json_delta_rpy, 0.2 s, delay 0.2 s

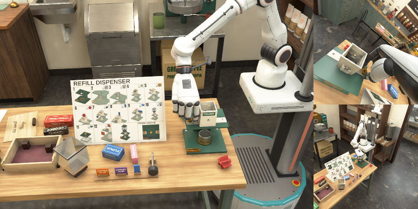R 541 347 152, 0 0 -100, 0 100 0, 0, tips 6 50 177, 36 79 178, 9 63 99, -14 58 88, -31 58 80. Base. Camera 705 1273 940, -2 -80 -61, -100 5 -3

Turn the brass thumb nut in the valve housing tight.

{"arm": {"thumb": {"thumb_x": 4.4, "thumb_y": -0.2, "thumb_z": -0.5}, "index": {"index_x": -3.4, "index_y": 0.6, "index_z": 0.3}}}
